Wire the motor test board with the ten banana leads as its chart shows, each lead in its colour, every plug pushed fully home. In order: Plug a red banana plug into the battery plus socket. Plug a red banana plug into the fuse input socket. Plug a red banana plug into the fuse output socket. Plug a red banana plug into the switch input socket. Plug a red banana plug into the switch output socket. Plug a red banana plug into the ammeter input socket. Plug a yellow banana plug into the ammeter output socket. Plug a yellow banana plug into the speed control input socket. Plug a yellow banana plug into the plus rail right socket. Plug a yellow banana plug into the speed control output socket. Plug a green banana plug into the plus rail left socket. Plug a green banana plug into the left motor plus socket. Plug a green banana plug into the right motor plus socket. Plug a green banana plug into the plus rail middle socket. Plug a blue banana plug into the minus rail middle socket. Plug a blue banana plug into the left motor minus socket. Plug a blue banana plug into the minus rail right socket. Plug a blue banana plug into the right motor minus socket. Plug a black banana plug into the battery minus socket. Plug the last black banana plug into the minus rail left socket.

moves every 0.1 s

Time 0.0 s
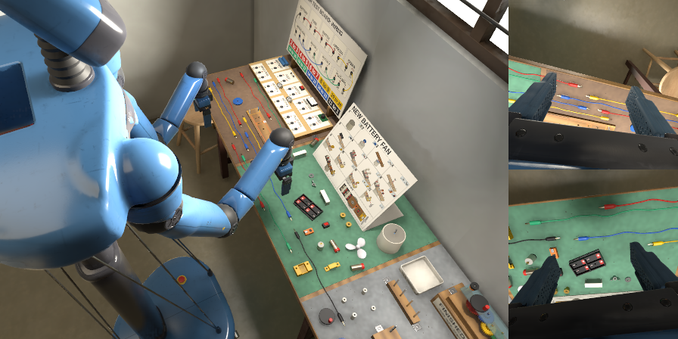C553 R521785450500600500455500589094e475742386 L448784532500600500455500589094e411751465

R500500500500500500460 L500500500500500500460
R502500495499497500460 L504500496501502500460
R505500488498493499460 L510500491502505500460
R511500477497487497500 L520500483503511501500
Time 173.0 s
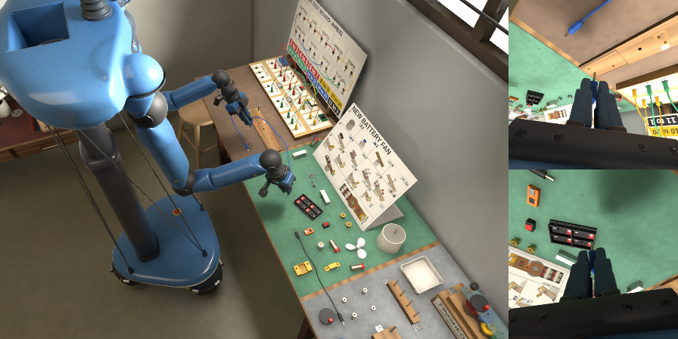C553 R532804456533593515418520554011e439778446 L496803544551584481542495591011e391778547

R493489533513508497500 L500490515498485497500
R491492545509505497500 L501492523498490498500
R489494552507503498500 L500494527499492498500
R489494555506503499500 L500495528500493498500
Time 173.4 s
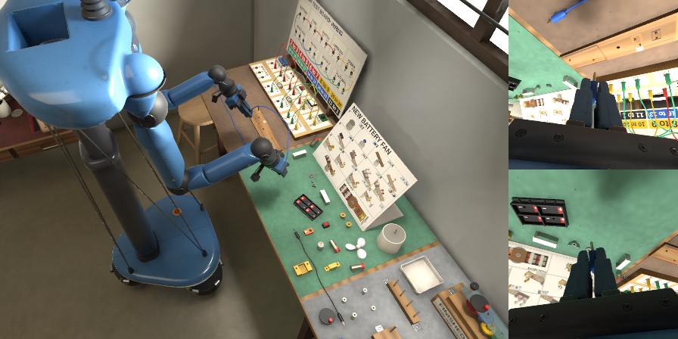C553 R528800473537590524423516562011e433778447 L496800553556582486529496596011e389779547

R489494556506503499500 L500495528499493499500
R488495556506503498500 L500494528499493499500
R488495556506503498500 L500495528499493498500
R489494556506503498500 L500495528500493498500
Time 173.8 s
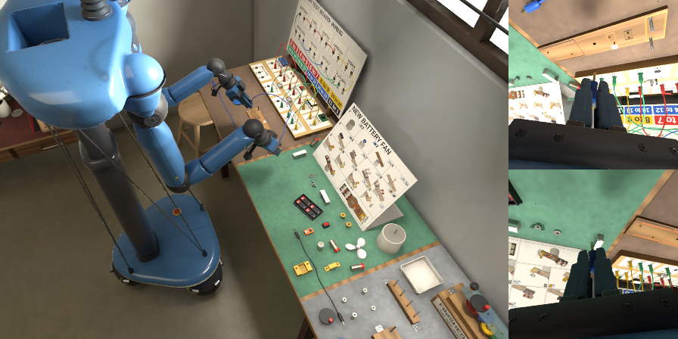C553 R523798501541586530427512568011e433778449 L496798567559580492517498599011e390779548

R489494556506503499500 L500494528500493499500
R489495555506503499500 L500494528499494499500
R489494555506503498500 L500495528499494498500
R489494556506503498500 L500495528499493498500
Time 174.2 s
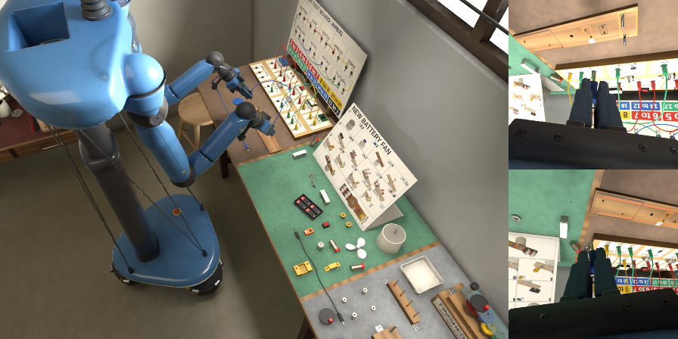C553 R518795525545583534431507572011e436778455 L496795579562578497507499600011e392778549

R489494556506503499500 L500494528500493499500
R489495555506503499500 L500494528500493499500
R489495553506503498500 L500495527499494499500
R490495548505502498500 L500496525499494498500
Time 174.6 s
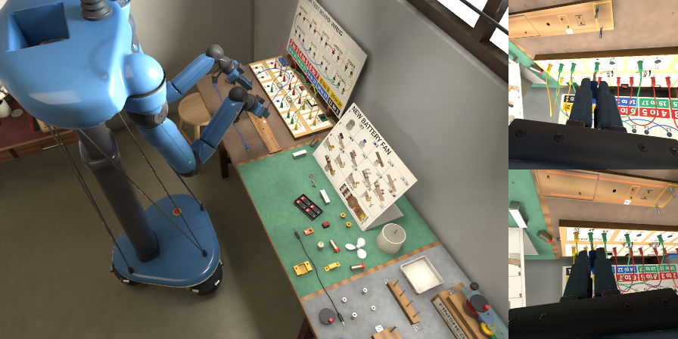C553 R513793549548578539435502576011e439776465 L496793591563577502497500600011e395778552

R492496536504501499500 L500496518500495499500
R495497524503501500500 L500497511500497500500
R497498511 L500498505
R499499502
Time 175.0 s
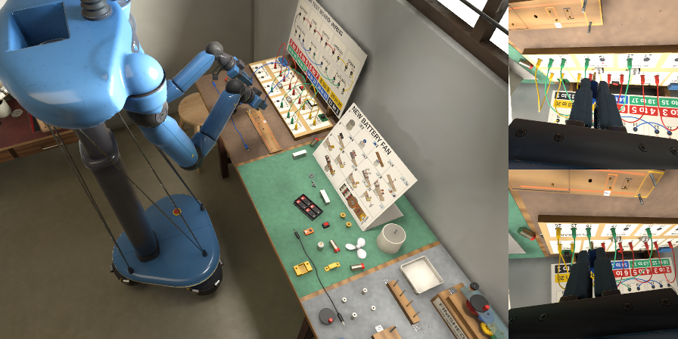C553 R511792558549577541436500577011e441774471 L496792596564577504493500600011e397778553

hold
hold
hold
B501504500
B501513500
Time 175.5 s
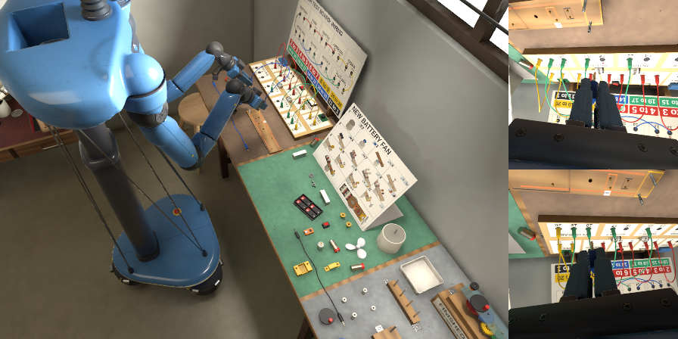C553 R511792558549577541436500577011e441774471 L496792596564577504494500600011e396778554

B501524500
R499500504 L498501504 B502533501
L497501505499500499500 B503541501
B503548501
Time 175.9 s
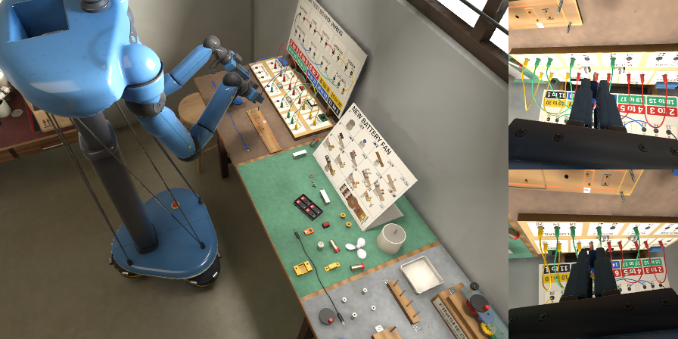C553 R507792571549577541436500577011e437774484 L491792609564577504493500600011e392778567

B503553500
B504555500
B504555501
B504553501
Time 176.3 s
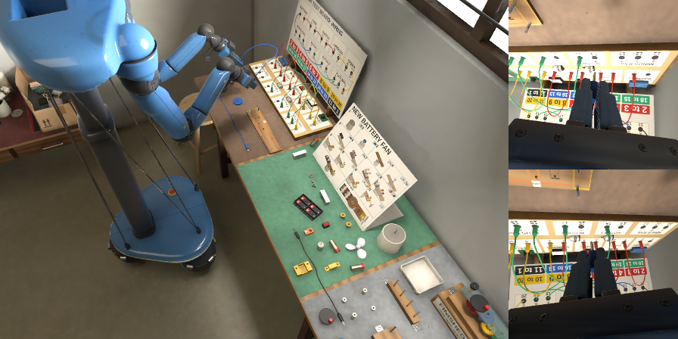C553 R499792595549577541436500576011e429774507 L484792632564577504493500600011e384778589

B503549500
B503544500
B502537501
B502527501
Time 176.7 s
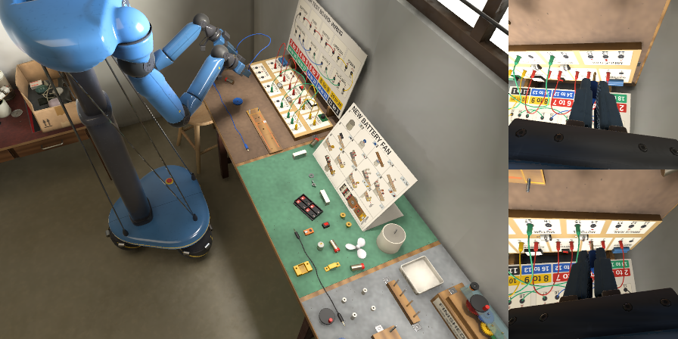C553 R493792614549577541435500576011e423774526 L477792652564577504493501600011e378778608

B501517500
hold
R501499496501500500500
L501499497
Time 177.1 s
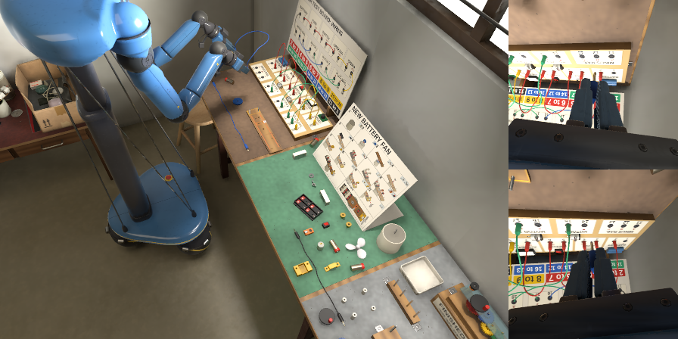C553 R491792618549577541435500576011e422774530 L476792656564577504493501600011e377778612

hold
hold
hold
hold
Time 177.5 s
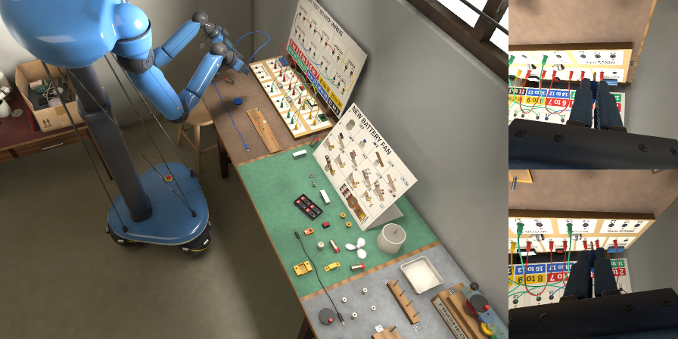C553 R491792617549577542435500576011e422774530 L476792655564577504493500600011e377778612

R500500500
hold
hold
hold
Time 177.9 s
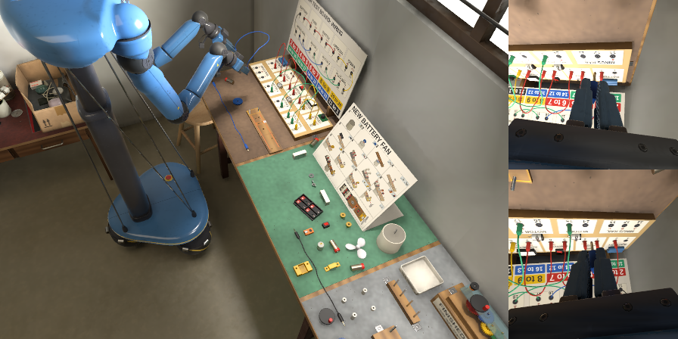C553 R491792617549577542436500576011e422774530 L476792655564577504493500600011e377778612

hold
R505505503 L506505502
R512511506 L513511503
R521520511 L524519504
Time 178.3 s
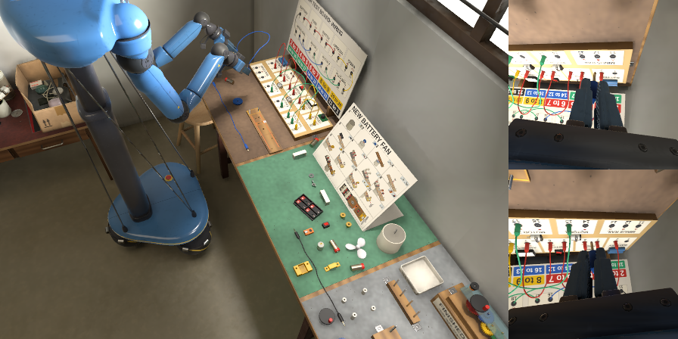C553 R494795619549577541436500576011e423773531 L479795656564577504493500600011e378777613

R529527515 L532527506
R533531517 L537531507
R534532518 L539532508
R531531517 L536530507
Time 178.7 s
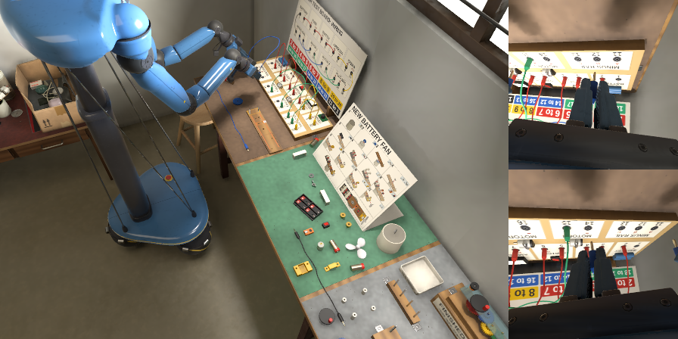C553 R506806625549577541436500577011e431769538 L492806658564577504493501600011e388775618

R527527515 L530527505
R520522512 L522522504
R513517508 L516517502
R507511505 L510511501
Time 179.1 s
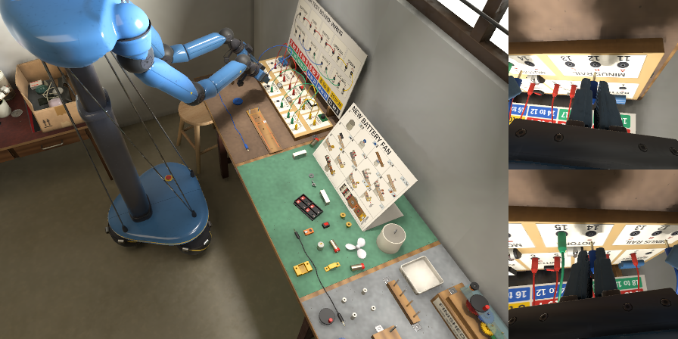C553 R517817631549577541436500576011e438762545 L505817661564577504493500600011e397771621

R504506504 L505507500
R502503502 L502503500
hold
hold
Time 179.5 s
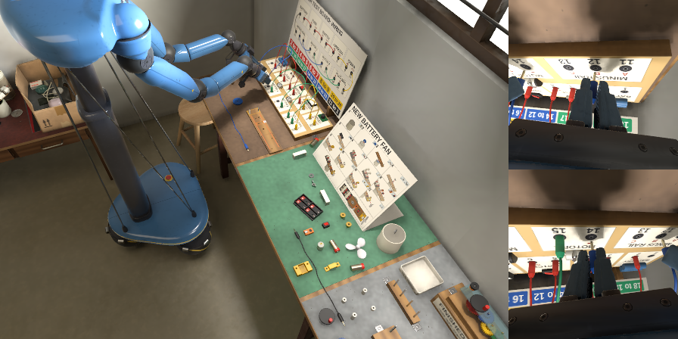C553 R518820632549577541436500576011e440761547 L507820661564577504493500600011e398771622

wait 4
L499499500
hold
hold
hold
R499502500 L500502500
R499504500 L500504500
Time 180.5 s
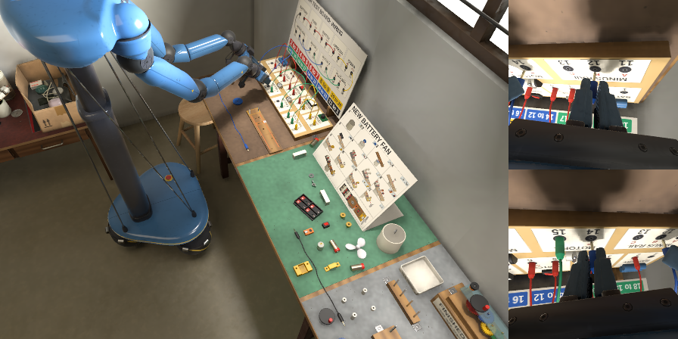C553 R518821632549577542436500576011e440761547 L507821661564577504493500600011e398771622

R499505500 L500506500
R500506499 L499506499
R500507499500501500500 L499506499
R500506500 L499507500
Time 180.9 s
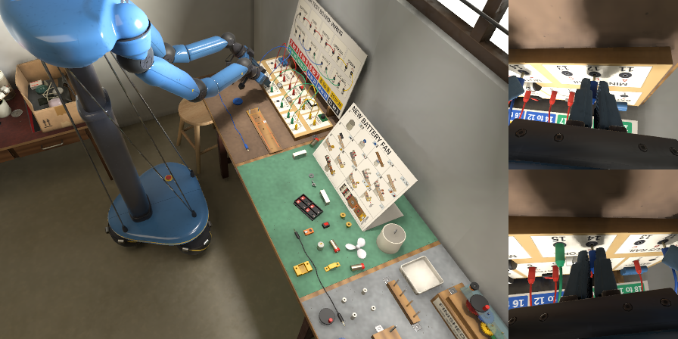C553 R518823632549576542436500577011e440761547 L507823661565576504493500600011e398771622

R499505500 L499506500
hold
hold
R499508499499500502500 L499509499500500502500
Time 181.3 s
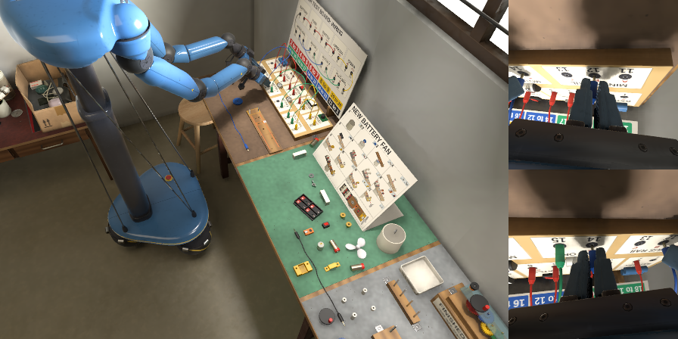C553 R518823632550576541436500577011e440760547 L507823661565576505493500600011e398771622

R499513498498500502500 L498513499500500503500
R498514498498500502500 L497514499
R498516498 L497517500499500503500
R498517498497500503500 L497517500
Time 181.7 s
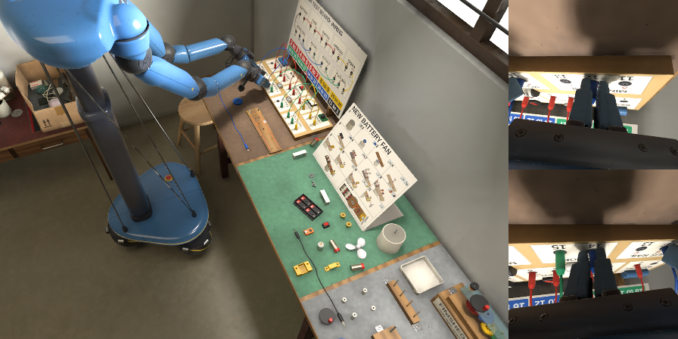C553 R518826632550576542436500577011e441759549 L507826661565576505493499600011e399770622

hold
hold
R499507499499500502500 L499507499499501503500
R500502499500500501511 L500502499499501502511
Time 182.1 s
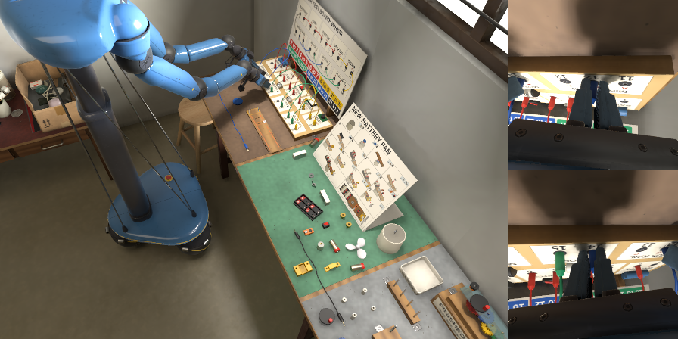C553 R518826632550576541436500577011e441760548 L507826661565576505493500600011e399771622

R500500500 L500501500500500501500
hold
L500500499
R500499500 L500498499
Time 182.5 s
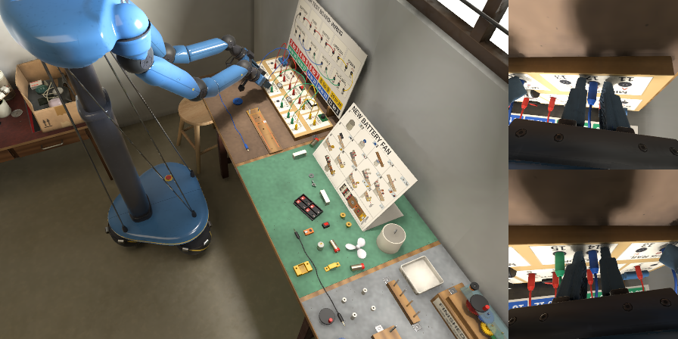C553 R518826632549577541436500577022e440760548 L507826660564576505493499600022e398771622

R498496498 L497496500
R494492495 L492492500
R488485490 L484485499
R482481483500499500509 L476480498500500500509
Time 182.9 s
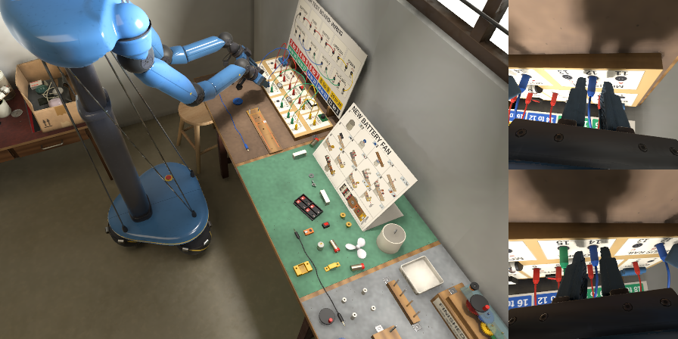C553 R515823630549577541436500577022e437764544 L503822660564577505493500600022e395772620

R478482474498498500500 L469482496501501501500
R478486466496498500500 L466486495502503503500
R483491457493496502500 L467491495504505507500
R489495449489493503500 L470495495506507510500
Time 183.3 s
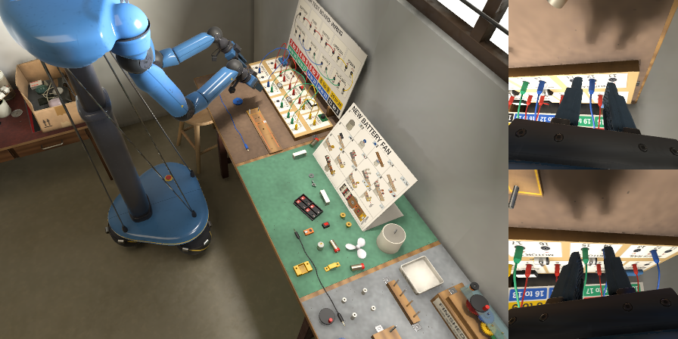C553 R506816613546581537432505573031e428772532 L487816658559581505499495600031e385776616

R494497445487492503500 L474497494507508512500
R497498442486491503500 L475498493507509513500
R498498442485491504500 L476497493507509513500
R497497442485491504500 L476497493508509513500
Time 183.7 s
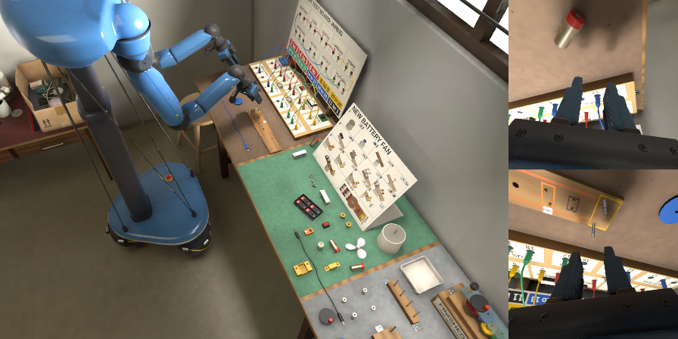C553 R504814588537589525422515561031e424775522 L476814656544590508513485598031e382777614

R497497442485491504500 L476497493508509513500
R497498441485491503500 L476497493508509513500
R498497442485491503500 L476497493508509513500
R498497442484492504500 L476497493507509513500
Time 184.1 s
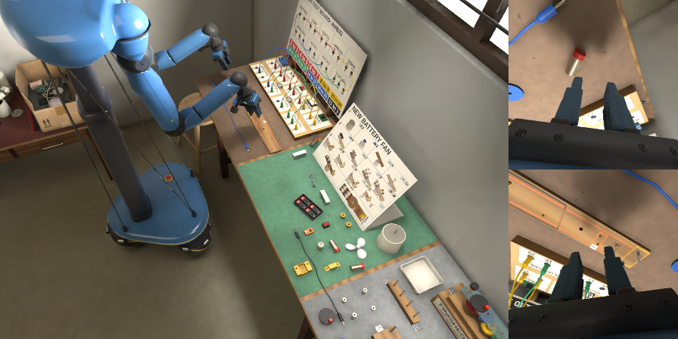C553 R503813563530595510414522545031e420777515 L466813652527595514530477593031e380777612

R498497442484492504500 L476497493507509513500
R497497443485491504500 L477497493508509512500
R497497444486491503500 L478497493508508512500
R498497449486492503500 L479497494507507511500
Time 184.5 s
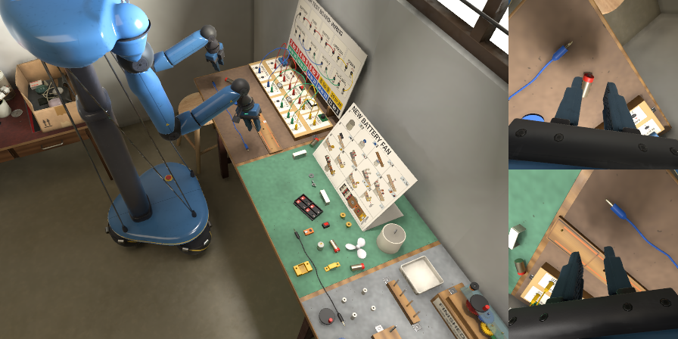C553 R501811539525597494408526529031e418778511 L456811650512596523546474585031e377778609

R499498461489494502500 L484498496505506509500
R499499474493497502500 L490498497503504506500
R500500487496499501500 L495499499
hold
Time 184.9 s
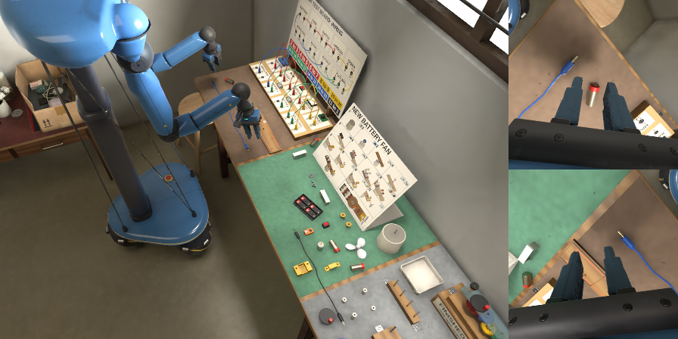C553 R501811529523596486406526522031e416778509 L452811649507596527552474581031e375778608

R500500500
hold
L500500499500501501500
L499502499502502503500
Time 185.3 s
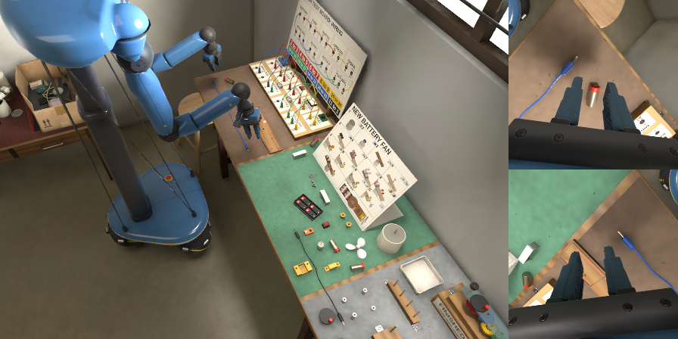C553 R501811529523596486406526522031e416778509 L452811648506596527553474581031e376778608

R499500501 L499504498504504506500
R498501502 L497508497508508512500
R497502502 L496511496511511516500
R497502502 L496512495512513519500
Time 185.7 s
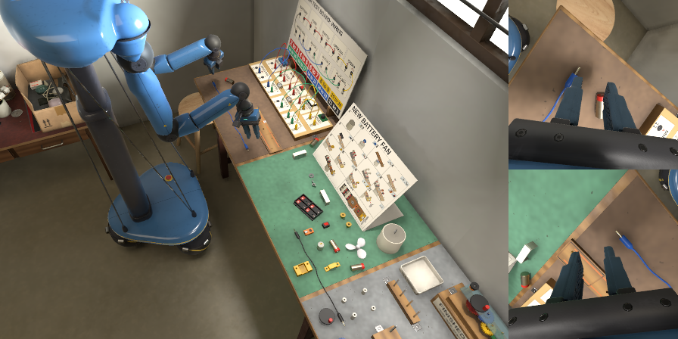C553 R500811530523596486406526522031e416778509 L450814647494593537565475571031e378778608

R497501502 L495513494512514520500
R497501502 L495513494513514520500
R498501502 L495513494513514520500
R498501501 L496512494512513519500
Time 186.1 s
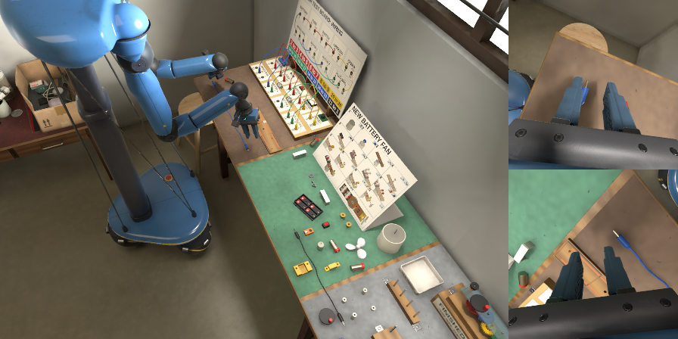C553 R499812531523596486406526522031e415778509 L448820645477579557585487551031e382777606

L497512495511512517500
R499500501 L498509496509509513500
L498506497506506509500
hold
